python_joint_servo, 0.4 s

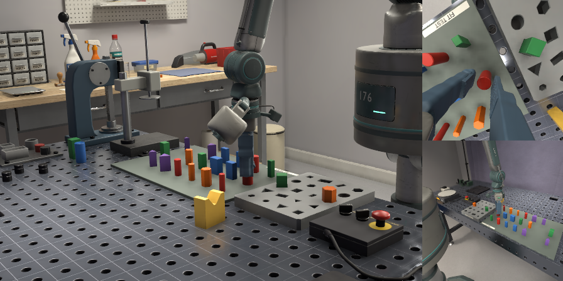R joints 0 61 103 0 16 33, 549 2 46, 0 0 -100, 53 85 0, 35. Torso joints 404. Base. Camera 1148 1090 425, -41 -88 -24, -90 43 -4
arm.servo_j([-0.005, 1.056, 1.803, -0.006, 0.281, 0.571])
arm.gripper.move(0.035)
torso.move(0.404)
base.move(0.000, 0.000, 0.000)

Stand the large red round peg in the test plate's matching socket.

arm.servo_j([0.001, 1.061, 1.807, -0.006, 0.271, 0.567])
